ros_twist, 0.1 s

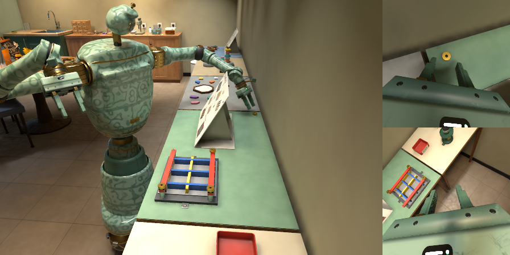R 459 -431 334, 65 -8 -76, -12 -99 0, 46. L 522 584 54, 54 6 -84, 10 -99 0, 48. Base. Camera 1242 -743 652, -60 66 -45, 74 67 -2

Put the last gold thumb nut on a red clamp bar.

right_twist: {linear: {x: 0.000, y: 0.000, z: 0.000}, angular: {x: 0.00, y: 0.00, z: 0.00}}
right_gripper: {position: 0.046}
left_twist: {linear: {x: 0.039, y: 0.001, z: -0.056}, angular: {x: 0.00, y: 0.00, z: 0.00}}
left_gripper: {position: 0.048}
cmd_vel: {linear: {x: 0.000, y: 0.000}, angular: {z: 0.00}}
